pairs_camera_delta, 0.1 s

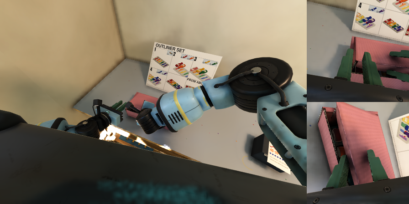R -53 39 605, -17 -15 98, 34 -94 -8, 35. L -158 10 575, 39 -48 78, 91 34 -25, 18. Base. Head 12 51. Camera 590, 0 -63 -78

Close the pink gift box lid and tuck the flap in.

R: position x=+0 y=+1 z=-1 rotation rx=-8.1 ry=-2.9 rz=+2.3 grip=-4 | L: position x=+0 y=+0 z=+0 | base forward=+0 left=+0 turn_left=+0.0 | head pan=-0.1 tilt=+0.0
